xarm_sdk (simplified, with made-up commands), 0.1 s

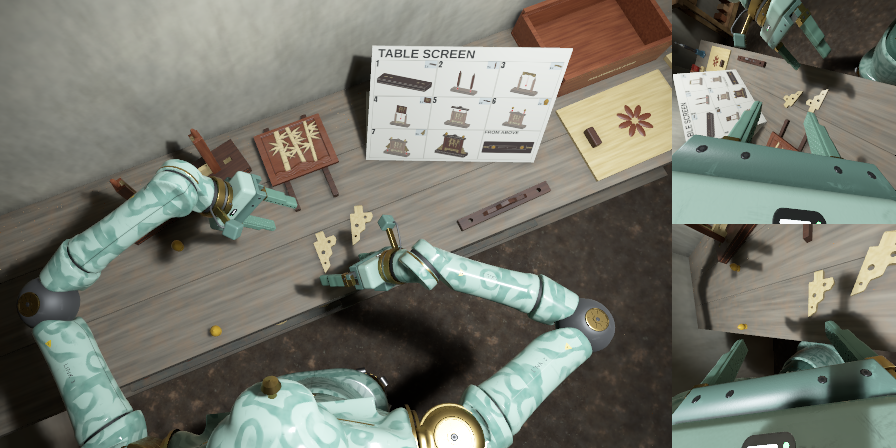R 402 -118 152, 16 65 -74, 42 -73 -55, 110. L 494 -1 288, -7 -71 -70, -38 67 -64, 60. Base. Camera 213 -83 1212, 26 -2 -96, -10 -99 0
right.set_servo_cartesian([402.4, -118.5, 152.1, -143.5, -23.0, 13.7])
right.set_gripper_position(846)
left.set_servo_cartesian([494.5, -0.7, 287.5, -137.4, -18.3, -166.7])
left.set_gripper_position(463)
base.move(0.0, 0.0, 0.0)

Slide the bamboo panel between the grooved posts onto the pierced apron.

right.set_servo_cartesian([416.1, -114.1, 149.3, -140.6, -22.7, 9.6])
left.set_servo_cartesian([494.4, -0.8, 287.6, -137.4, -18.3, -166.7])
